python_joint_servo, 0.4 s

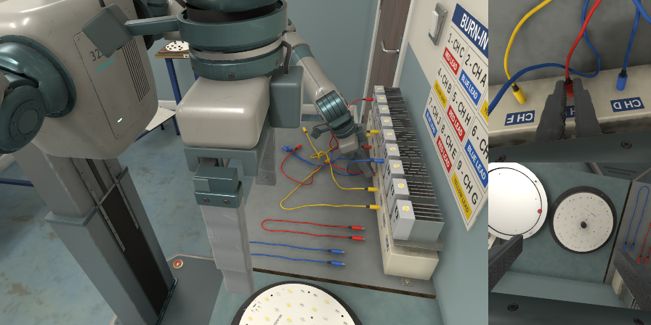R joints -22 132 31 121 -55 73 -135, 463 -331 474, 0 0 -100, 0 100 0, 128. L joints 65 45 -96 99 37 -57 73, 682 267 50, 50 0 -87, 0 100 0, 11. Torso joints 831. Base. Camera 521 -537 720, -22 75 -62, 97 21 -9
right.servo_j([-0.384, 2.309, 0.545, 2.113, -0.955, 1.273, -2.351])
right.gripper.move(0.128)
left.servo_j([1.132, 0.786, -1.680, 1.729, 0.641, -0.998, 1.272])
left.gripper.move(0.011)
torso.move(0.831)
base.move(0.000, 0.000, 0.000)

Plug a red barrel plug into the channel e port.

right.servo_j([-0.385, 2.309, 0.545, 2.112, -0.955, 1.273, -2.351])
left.servo_j([1.132, 0.784, -1.680, 1.727, 0.643, -0.999, 1.271])
left.gripper.move(0.022)
